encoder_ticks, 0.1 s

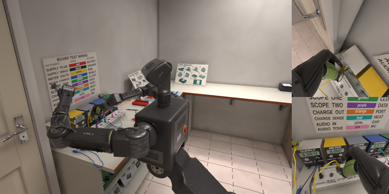R joints 93 41 -93 110 39 -61 119, 581 -75 142, 33 53 -78, 91 -40 11, 1, tips 13 34 124, 16 57 126, 6 45 64, -10 43 57, -21 41 52. L joints 90 22 -67 76 61 -96 141, 640 92 205, 41 -57 -71, -22 -82 53, 1, tips 16 -35 124, 16 -58 125, 7 -45 64, -10 -43 56, -22 -42 51. Torso joints 295. Base. Camera -290 741 665, 46 -83 -32, -88 -47 -2
3105,2519,986,3304,2496,1353,3401,1,13,34,124,16,57,126,6,45,64,-10,43,57,-21,41,52,3076,2298,1287,2909,2746,955,3650,1,16,-35,124,16,-58,125,7,-45,64,-10,-43,56,-22,-42,51,295,0,0,2048

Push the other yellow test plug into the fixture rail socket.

3037,2507,1002,3298,2443,1359,3495,0,16,43,122,17,47,123,6,45,64,-10,43,57,-21,41,52,3018,2324,1305,2923,2755,950,3730,0,17,-43,122,17,-51,123,7,-45,63,-10,-43,56,-22,-42,51,295,0,0,2048
